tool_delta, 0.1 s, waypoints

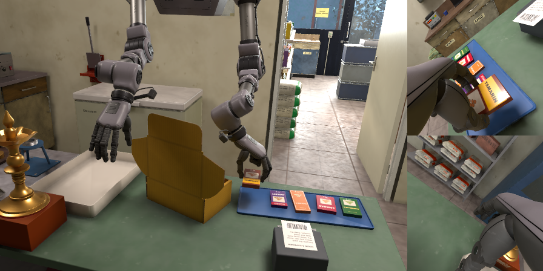R -230 381 886, 0 100 0, -26 0 -97, 96, tips 15 -12 123, 26 105 124, 5 106 125, -16 106 122, -40 102 103. L 173 507 987, -1 100 0, -98 -1 21, 51, tips 15 -15 125, 24 -81 125, 5 -80 125, -12 -42 56, -28 -39 51. Base. Camera 607, 1 35 94, 100 -3 0

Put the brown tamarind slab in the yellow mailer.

R500500500500500500500 L504511488499500512485t500488499i500504500m500508498r500501500l500500500
